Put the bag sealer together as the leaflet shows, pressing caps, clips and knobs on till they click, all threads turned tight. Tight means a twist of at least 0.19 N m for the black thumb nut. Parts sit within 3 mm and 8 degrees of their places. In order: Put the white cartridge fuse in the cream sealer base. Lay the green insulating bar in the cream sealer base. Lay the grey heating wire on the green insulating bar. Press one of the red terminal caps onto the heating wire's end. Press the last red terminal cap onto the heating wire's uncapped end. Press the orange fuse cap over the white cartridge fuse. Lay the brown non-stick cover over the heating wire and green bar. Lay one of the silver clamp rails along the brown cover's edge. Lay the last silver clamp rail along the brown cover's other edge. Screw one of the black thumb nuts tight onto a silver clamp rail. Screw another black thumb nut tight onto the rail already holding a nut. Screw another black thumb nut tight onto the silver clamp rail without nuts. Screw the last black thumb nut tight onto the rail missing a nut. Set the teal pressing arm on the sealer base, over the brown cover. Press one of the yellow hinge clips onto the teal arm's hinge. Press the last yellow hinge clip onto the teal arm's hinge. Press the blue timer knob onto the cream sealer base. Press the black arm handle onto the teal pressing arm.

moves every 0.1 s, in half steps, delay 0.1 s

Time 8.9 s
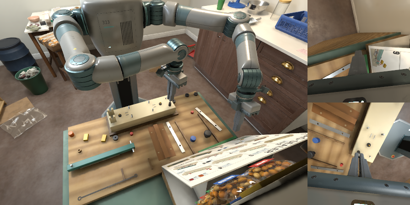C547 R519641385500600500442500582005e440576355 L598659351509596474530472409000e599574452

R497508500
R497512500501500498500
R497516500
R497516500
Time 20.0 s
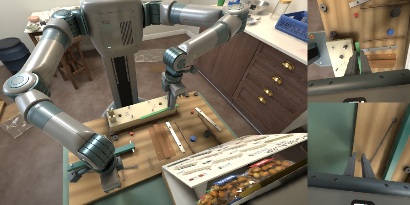C547 R464662293502600501462500593018e393587343 L516642373502600500540499408011e580559424

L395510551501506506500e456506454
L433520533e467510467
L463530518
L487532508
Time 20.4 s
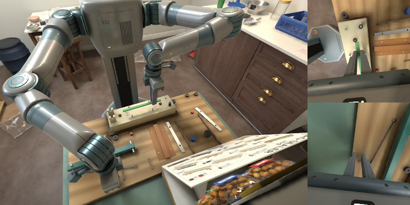C547 R464662293502600501462500593018e393587343 L497644382500600500537500407011e572559416

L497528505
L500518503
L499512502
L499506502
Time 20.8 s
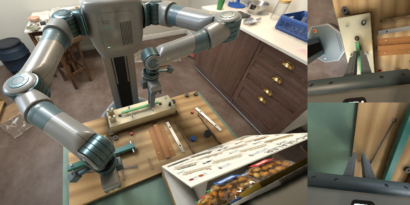C547 R464662293502600501462500593018e393587343 L495649383500600500537501407011e571562415

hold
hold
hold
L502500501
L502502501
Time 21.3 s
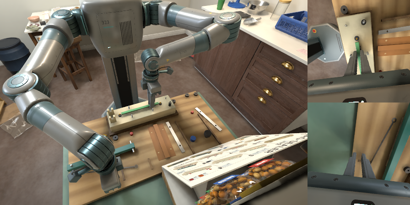C547 R464662293502600501462500593018e393587343 L495650383500600500537500407011e571563414

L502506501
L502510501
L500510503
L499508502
